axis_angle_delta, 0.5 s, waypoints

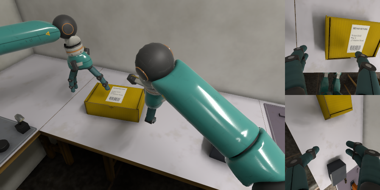R 600 8 168, 47 11 -88, 88 2 47, 69, tips 0 -44 146, 12 43 146, -12 43 147. L 618 313 112, 9 -16 -98, 33 -93 18, 126, tips 0 70 148, 12 -73 147, -12 -73 147. Base. Camera 215 -151 537, 68 39 -62, 51 -86 2

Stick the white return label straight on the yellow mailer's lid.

right position: 0.0 0.0 0.0; gripper: 7.0; thumb: 0.0 0.0 0.0; index: 0.0 0.0 0.0; middle: 0.0 0.0 0.0
left position: -4.1 6.6 5.0; rotation: 0.38 -0.91 0.17 7.5; thumb: 0.0 0.3 -0.2; index: 0.0 0.0 0.0; middle: 0.0 0.0 0.0
base: 0.0 0.0 0.0
